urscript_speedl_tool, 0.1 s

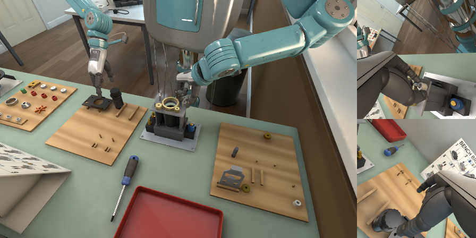R -280 423 553, 0 100 0, -19 0 -98, 57, tips 15 -2 124, 15 96 125, 6 44 74. L 23 401 445, -12 99 -9, 63 0 -78, 10, tips 15 -29 124, 15 -65 126, 7 -44 68. Base. Camera 567, 0 74 67, 100 -1 0

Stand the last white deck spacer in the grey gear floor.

speedl(in_tool([0.000, 0.000, 0.000, 0.00, 0.00, 0.00]), a=5) # right
rq_move(103) # right
set_thumb([0.000, 0.000, 0.000]) # right
set_index([0.000, 0.000, 0.000]) # right
set_middle([0.000, 0.000, 0.000]) # right
speedl(in_tool([0.000, 0.000, 0.000, 0.00, 0.00, 0.00]), a=5) # left
rq_move(230) # left
set_thumb([0.000, 0.000, 0.000]) # left
set_index([0.000, 0.000, 0.000]) # left
set_middle([-0.010, -0.007, 0.016]) # left
set_base([0.000, 0.000, 0.00])
